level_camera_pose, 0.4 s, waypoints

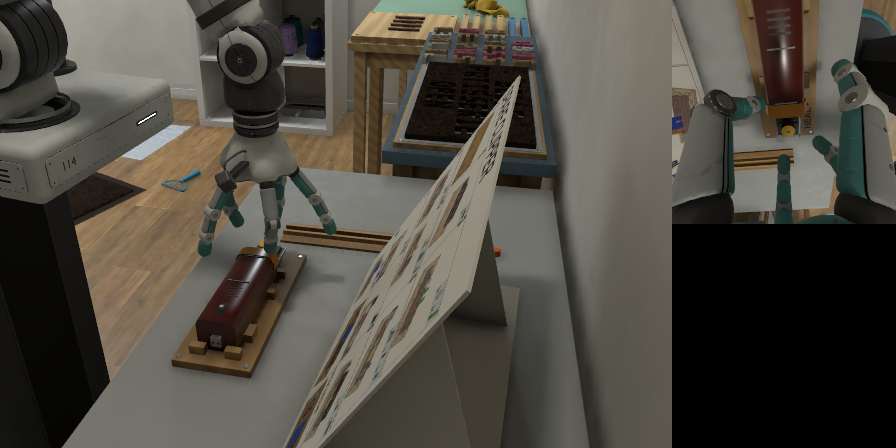R -106 471 814, 0 100 0, -31 0 95, 77, tips 0 -47 146, 86 -28 147, 27 38 147, -27 37 146, -92 -30 144. Base. Camera 1364, 0 50 87, 100 0 0
R473618454500600500469500595077t500500500i500500500m500500500r500500500l500500500 B500500500

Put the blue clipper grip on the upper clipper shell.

R485618476500600500519500598078i503498498r499501500l480494485
